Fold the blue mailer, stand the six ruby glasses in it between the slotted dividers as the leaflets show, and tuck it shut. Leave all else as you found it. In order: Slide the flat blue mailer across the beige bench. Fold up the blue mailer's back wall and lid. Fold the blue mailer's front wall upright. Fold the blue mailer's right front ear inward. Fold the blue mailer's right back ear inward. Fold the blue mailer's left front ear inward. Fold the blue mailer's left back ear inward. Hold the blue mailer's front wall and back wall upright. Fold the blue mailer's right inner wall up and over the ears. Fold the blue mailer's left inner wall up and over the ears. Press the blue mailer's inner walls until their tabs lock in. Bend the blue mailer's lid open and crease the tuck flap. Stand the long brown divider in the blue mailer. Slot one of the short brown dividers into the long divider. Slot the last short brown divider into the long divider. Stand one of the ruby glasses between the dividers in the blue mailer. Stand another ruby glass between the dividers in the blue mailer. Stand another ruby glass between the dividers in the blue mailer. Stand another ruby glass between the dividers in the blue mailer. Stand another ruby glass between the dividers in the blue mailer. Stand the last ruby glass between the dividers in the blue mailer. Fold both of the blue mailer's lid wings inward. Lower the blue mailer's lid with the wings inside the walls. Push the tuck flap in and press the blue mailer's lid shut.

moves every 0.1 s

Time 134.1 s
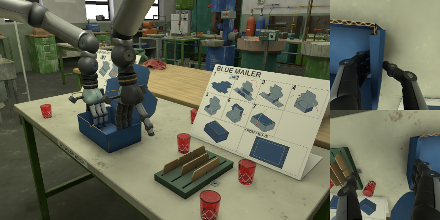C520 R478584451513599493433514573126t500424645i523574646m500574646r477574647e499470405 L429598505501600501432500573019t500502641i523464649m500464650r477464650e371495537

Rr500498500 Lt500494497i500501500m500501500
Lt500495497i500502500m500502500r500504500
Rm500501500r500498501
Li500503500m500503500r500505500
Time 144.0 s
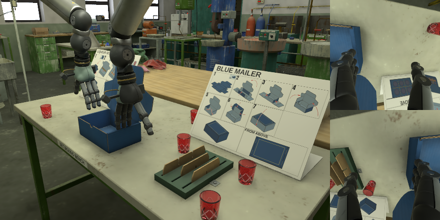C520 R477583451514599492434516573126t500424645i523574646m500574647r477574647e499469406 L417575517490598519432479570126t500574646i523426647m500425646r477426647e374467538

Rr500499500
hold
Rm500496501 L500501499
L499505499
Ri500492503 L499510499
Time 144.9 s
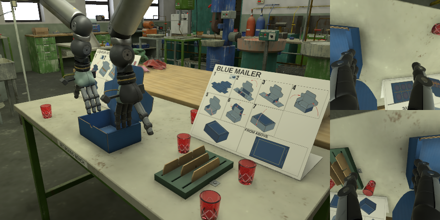C520 R477583451514599492434516573126t500424645i523574646m500574647r477574646e499469407 L417581516490598517432481571126t500575645i523425647m500426647r477426647e374470538

Rm500497501 L499515500i500501500
L499515500
hold
Ri500493503m500498501r500501500 Lr500499499
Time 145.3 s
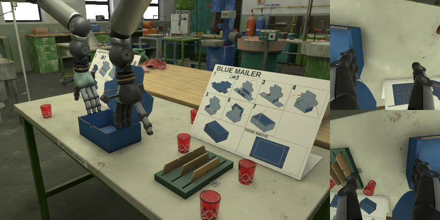C520 R477583452515599491434516573126t500424645i523573647m500573647r477574646e499470407 L417582516494599515432485572126t500575645i523425646m500426646r477427647e371472540

Li500502501
hold
R501504496t500503500i500494501m500496500r500497500
R500490496t500506500i500493500m500493500r500493500 Lr500498499
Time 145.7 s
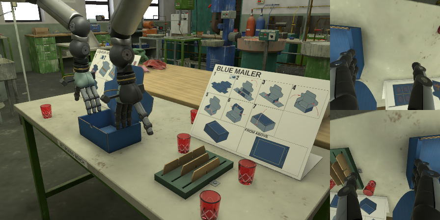C520 R477583451514599491434516573126t500425645i523574646m500574646r477574647e499469407 L417582516494599514432486572126t500575645i523426646m500426646r477427646e371472540

R498475497496496497500t500509500i500490500m500490500r500490500
R494461502498487500500t500510500i500490500m500490500r500490500 Li500502502r500497500
R492458506499479502500t500510500i500490500m500490500r500490500
R491462509500475504500t500508500i500490500m500490500r500490500
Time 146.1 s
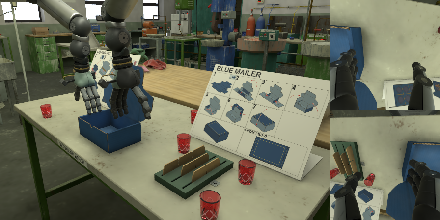C520 R475569452516598492422517560107t500436645i523561647m500561647r477561647e498460405 L418582516494599514432486572126t500575645i523426646m500426646r477425646e371472540

R492468510500474505500t500507500i500489500m500489500r500489500
R493470511500474506500t500506500i500489500m500489500r500489500e496478493
R492470511500474506500t500507500i500488500m500488500r500489500
R492470510500474505500t500508499i500488500m500488500r500489500 Lr500500499
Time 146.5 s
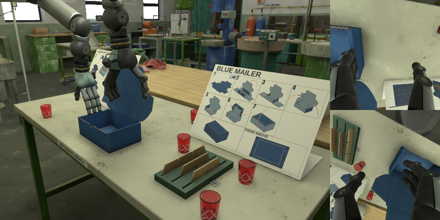C520 R471555457510599497404510525087t500443646i523548647m500548647r477548647e497451401 L418582516494599513432486572126t500575645i523426647m500426647r477425647e371472540

R492471511500474505500t500508499i500488500m500488500r500488500
R493471513500474506500t500509500i500495500m500495500r500490500
R494471518500474505500t500509500i500495500m500495500r500495500 L498512500m500499500
R497473530501474503500t500510500i500497500m500497500r500497500
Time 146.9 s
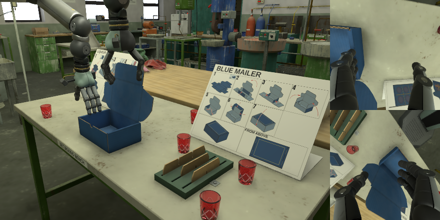C520 R468542463503600500401503486069t500452645i523539647m500538647r477537647e495444400 L418582516493599513432486572126t500575645i523426647m500427647r477425646e371472540

R500477542501475500500t500510500i500497500e483484527 Lr500500501
R502481552501476498500t500502500i500497500m500497500r500497500e477485537
R504484556501477497500t500500499i500499500m500499500r500499500e474489541
R505485557502478497500t500502500e472492540
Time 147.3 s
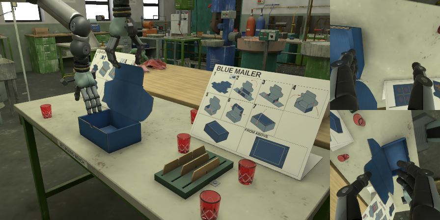C520 R469534484504600502413504451059t500458645i523535647m500535647r477535647e486438414 L418582516494599513432486572126t500575645i523426647m500426647r477425647e371472540

R504492551503480496500i500499500m500499500r500499500 Lr500501500
R501514536504485495500t500510499i500495499m500495499r500495499 Lm500499500
R499536520504491494500t500501500i500500499m500500499r500500499 Li500502501
R499550507505496494500t500502500i500501500m500501500r500501500 Lm500499500
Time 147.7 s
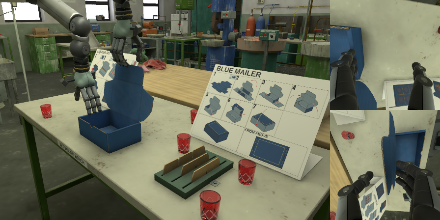C520 R469539501509599508427512433051t500464645i523533646m500533646r477532646e478441427 L418582516494599513432486572126t500575645i523426647m500426647r477425646e371472540

R503552503506499495500 Lr500502501
R513544509506500496500
R522533517504500496500
R525529521501500499500
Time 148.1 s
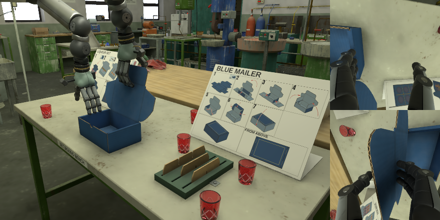C520 R474557506516598514429521433054t500463645i523535647m500535647r477535647e480452431 L418582516494599513432486572126t500575645i523426647m500426647r477426647e371472540

R524527521499500501500
R523526520497500503500e487524520
R521528517496500504500e484528522 Lr500502500
R517527514e488532517
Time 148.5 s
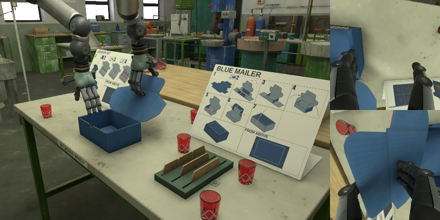C520 R483568515511599510428515432055t500463645i523536647m500536647r477536647e475463440 L418582516494599513432486572126t500575645i523426646m500426647r477426647e371472540

R511525508502501498500e499528505 Lm500498499
R503514500510501489500e517513486 Lr500502501
R497502495517500482500e527499474
R493496491520500479500t500501500i500499500
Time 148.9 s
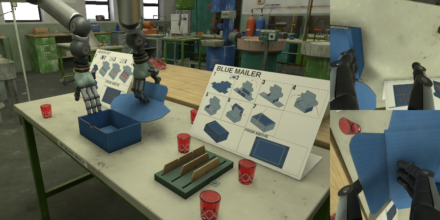C520 R485574517523595521431531435056t500462645i523536646m500536646r477536646e479469437 L418582516494599513432486572126t500575645i523425646m500426646r477426646e371472540

R491497489520500479500m500499500 Li500503502m500499500
R487501487518500481500t500502500 Lr500502501
R484504485514500485500m500501501
R481508482509500490500
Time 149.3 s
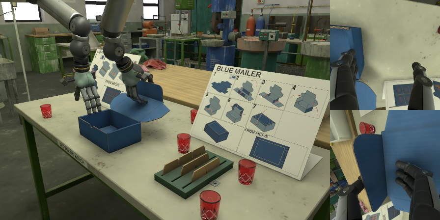C520 R482573513544580541441560445053t500462645i523532646m500532646r477532646e482469434 L418582516494599513432486572126t500575645i523426647m500426647r477426647e371472540

R480509481505500495500i500503501m500503501r500504501
R483509483503500497500i500504501m500505501
R488508487t500503499r500505501
R492506492t500505499i500505501m500506501r500506501 Li500503501
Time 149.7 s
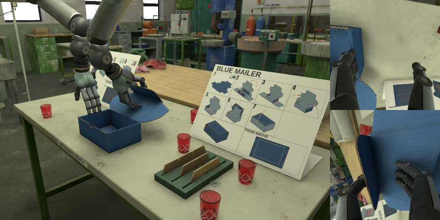C520 R475575507550573546446568450054t500460645i523532646m500531646r477531646e481471435 L418582516494599513432486572126t500575645i523426647m500426647r477426647e371472540

Ri500506501m500507501r500507501
R497504496t500508499i500507501m500508501r500508501
Rm500509501r500509501
Rt500502500i500500501m500500501r500500501 Lm500499499
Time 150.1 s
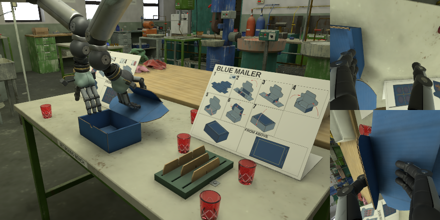C520 R474575507550573546446568450055t500460645i523533646m500532646r477533646e481472435 L418582516494599513432486572126t500575645i523426646m500426647r477426647e371472540

Rt500500499i500496501m500496501r500496501
Rm500495500
Rt500500499i500495500m500496500r500496500
Rt500509499i500498499m500498499r500498499
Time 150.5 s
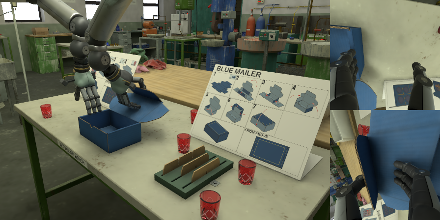C520 R474576506549574546446567450055t500455645i523528647m500528647r477528647e481472435 L418582516494599513432486572126t500575645i523426646m500426646r477426647e371472540

Rt500519497i500494498m500494498r500494498
Rt500528495i500491497m500490497r500491497 Li500503502
Rt500526495r500492498
Rt500524494i500490498m500490498r500490498
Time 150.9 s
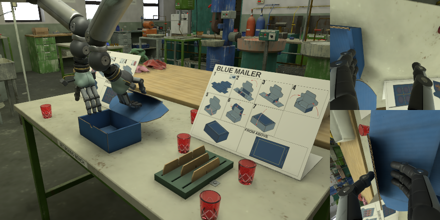C520 R474576506550573546446568450032t500470643i523520644m500520644r477520644e481472435 L418582516494599513432486572126t500575645i523426646m500426646r477426647e371472540

Rt500518495i500492499m500492499r500492499 Lm500499500
Rt500496503i500507503m500507503r500507503
R500500499500500500500t500495504i500511503m500511503r500511503 L500500499500500500500
Rt500493504
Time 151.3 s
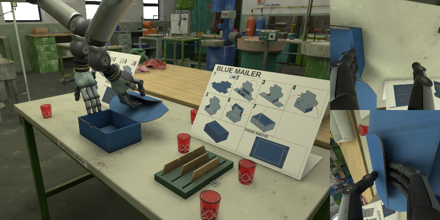C520 R475576506550573546446568450030t500473644i523521646m500520646r477521646e481472435 L418582516495599511432489573126t500575645i523428647m500426646r477427647e368472541

Rt500497502 Lr500499500
L500500498i500500501m500501500
R499499498t500501500 L500500499
Rt500503500 Li500500501
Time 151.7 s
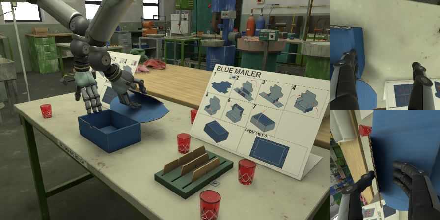C520 R475576506550573546447568450040t500468646i523526646m500525646r477526646e481472435 L418582516494599512432488573126t500575645i523427648m500426646r477426647e370472540

Li500500499
R499501498t500505499
R497502497 Li500500499
R496503496t500506498
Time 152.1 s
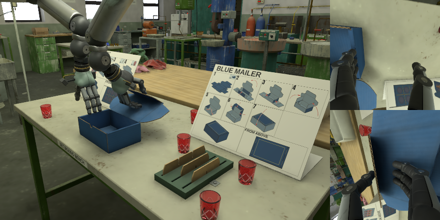C520 R474576506550573546447568450039t500469646i523526646m500525646r477526646e481472435 L418582516494599512432487572126t500575645i523427647m500426646r477426647e370472540

Rt500507498
Li500499499
Rt500507498
hold
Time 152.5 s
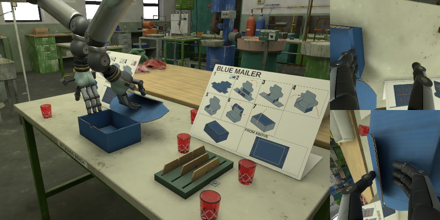C520 R474576506550573546447568450038t500470645i523526646m500525646r477526646e481472435 L418582516494599512432487572126t500575645i523427646m500426646r477426647e370472540

Rt500507498
Lm500500501
Rt500507499 Li500499500
Rt500506499i500502501m500502501r500502501
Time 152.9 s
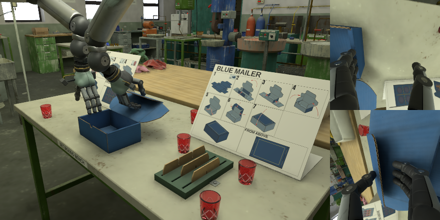C520 R474576506550573546447568450037t500471645i523526646m500525646r477526646e481472435 L418582516494599512432487572126t500575645i523426646m500426647r477426647e370472540

R499495499498500503500t500502499i500506501m500505501r500506501 Lr500500499
R501485500494500507500t500498499i500511500m500509500r500511501
R498471497488500513500t500495499m500509500
R493458492482500520500t500494500i500505500m500506500r500505500 Li500500501
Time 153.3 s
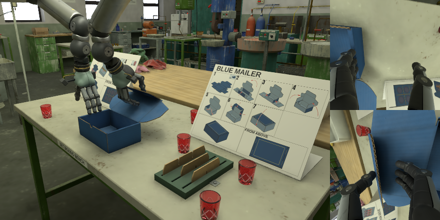C520 R474570505542582539440557444046t500469644i523534647m500533647r477534647e483466432 L418582516494599512432487572126t500575645i523426646m500426647r477426646e370472540

R488454488480500522500t500494500i500501500
R486457486481500521500e501475491 Lm500501500r500500501
R488471489487500515500e498482496
R494487495494500507500e498493500
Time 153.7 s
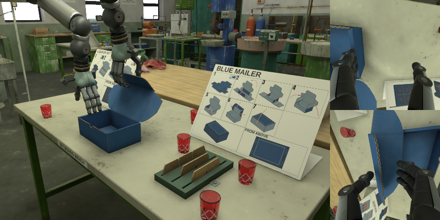C520 R468554500517597516429523434054t500464644i523536647m500535647r477536647e485455427 L418582516494599512432487572126t500575645i523426647m500426647r477425646e370472540

Lr500501500
hold
Rm500499500r500499500 Li500500499
R501492497t500503501i500496500m500496500r500496500
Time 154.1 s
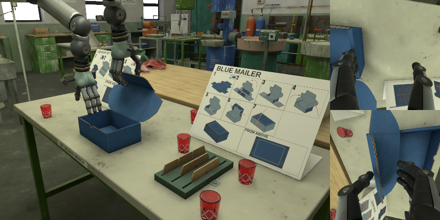C520 R468553500515598514428520433054t500464644i523536647m500535647r477536647e485455427 L418582516494599512432487572126t500575645i523426647m500426647r477427647e370472540

R502480495500502500500t500507501i500493500m500492500r500492500
R511474483499509501500t500510501i500490500m500490500r500489500e503479485
R524477464498518503500t500512500i500488500m500488500r500488500e510475470
R533481450498524504500t500513500i500488500m500488500r500488500e514476460 L499493499
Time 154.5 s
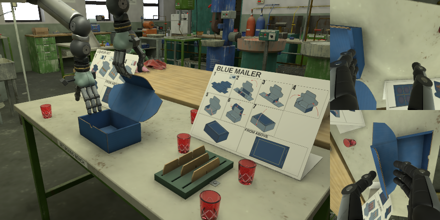C520 R473544492515598511419518444036t500472645i523526647m500526647r477526647e487447419 L418582516494599512432487572126t500575645i523426646m500426646r477426646e370472540

R536485446498526505500t500505499i500498499m500497499r500497499e517484455 L499482499
R536489446498526505500t500512496i500494498m500494498r500493498e519495454 L489478505500497500500
R536495446498526505500t500502500i500497500m500497500r500497500e519504453 L473481513497494499500
R535500446498526505500t500503499i500499500m500498500r500498500e517509452 L457490520495491497500
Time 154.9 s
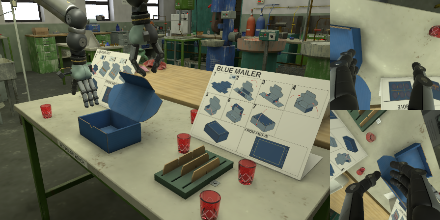C520 R490540468510599503403511480018t500482643i523519646m500518646r477518646e495443397 L413575519494599511429488569126t500575645i523426646m500426647r477426646e361467543

R533504448499526505500t500508498i500496499m500496499r500496499e514512452 L446501524494488496500
R532517451500528505500t500500501i500499500m500499500r500499500e513519455 L440507527494487496500
R529534457501528506500t500502500i500499500m500498500r500498500e511526463 L440508526494487496500
R524547464501527505500t500505498i500496499m500496499r500496499 L443508525494487496500
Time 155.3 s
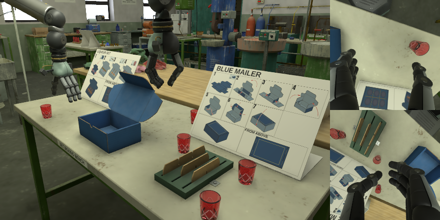C520 R503547448502600501402502520015t500484644i523518646m500516646r477516646e501451377 L388576530499600501417499556126t500575645i523426646m500426647r477426646e327470547

R522553468502527505500t500497501i500499501m500501501r500501500 L442508526494487496500e417519483
R519554471502526504500i500500501e506537478 L448507523496488496500
R519556471502526504500r500503501 L455506518497490497500
R517550474502524504500 L472503511498494498500
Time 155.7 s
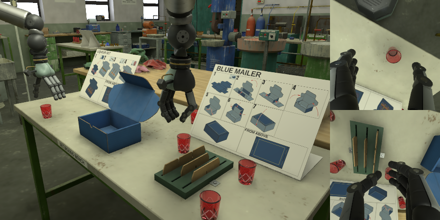C520 R512571435496600503418495557016t500482644i523517647m500517647r477516646e504467366 L366580539506600494409508540126t500575645i523426646m500426647r477426646e296476538

R515542478502520503500 L489500505
R510527486502512501500
R504510494501505500500
L499500499
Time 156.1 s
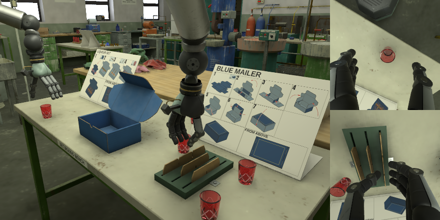C520 R517584429494600506432491572018t500481645i523517647m500517647r477517647e504474362 L364580541507600493408509538126t500575645i523426646m500426647r477426646e292477536

hold
R498499500
hold
hold
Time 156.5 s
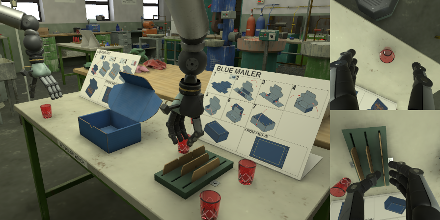C520 R517584429494600506432491572018t500481645i523517647m500517647r477517647e504474362 L364580541507600493408509538126t500575645i523426646m500426647r477426646e292477536

R499500501
hold
hold
hold
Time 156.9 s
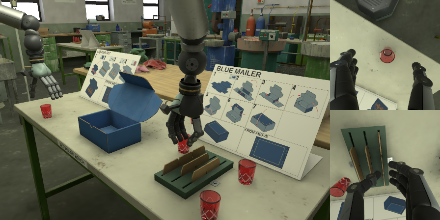C520 R516584429494600506431491572018t500481645i523517647m500517647r477517647e504474362 L364580541507600493408509538126t500575645i523426646m500426647r477426646e292477536

R500507499500499500500
R500515499
R500522499
R500524499
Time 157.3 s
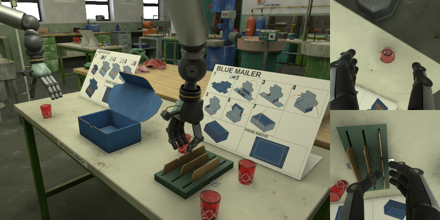C520 R517590429494600506431491572018t500481645i523517647m500517647r477517647e504477364 L364580541507600493408509538126t500575645i523426646m500426647r477426646e292477536

R500521499
R500514499e501506508
R499507499e500501505
hold
